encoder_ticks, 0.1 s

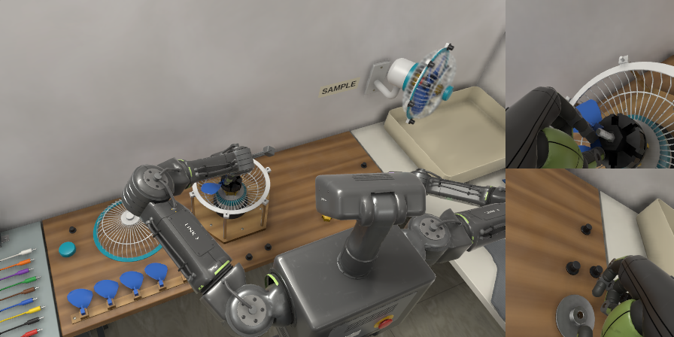R joints 93 98 -122 122 34 -48 74, 357 -458 27, 0 0 -100, 92 -40 0, 22, tips 16 21 107, 17 73 107, 6 44 74, -10 40 66, -22 39 60. L joints 112 23 -118 105 65 -66 95, 526 68 159, 1 2 -100, -100 -8 -1, 0, tips 16 -36 124, 16 -57 125, 6 -45 63, -10 -43 56, -22 -42 51. Torso joints 403. Base. Camera -281 403 1222, 58 -31 -76, -41 -91 6
3105,3166,657,3439,2430,1505,2887,22,16,21,107,17,73,107,6,44,74,-10,40,66,-22,39,60,3318,2310,703,3237,2783,1300,3123,0,16,-36,124,16,-57,125,6,-45,63,-10,-43,56,-22,-42,51,403,0,0,2048

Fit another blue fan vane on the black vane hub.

3105,3166,657,3439,2430,1505,2887,23,16,21,107,16,73,108,6,44,74,-10,40,66,-22,39,60,3318,2310,703,3237,2784,1299,3123,2,16,-33,124,15,-60,125,6,-45,63,-11,-43,56,-22,-42,51,403,0,0,2048
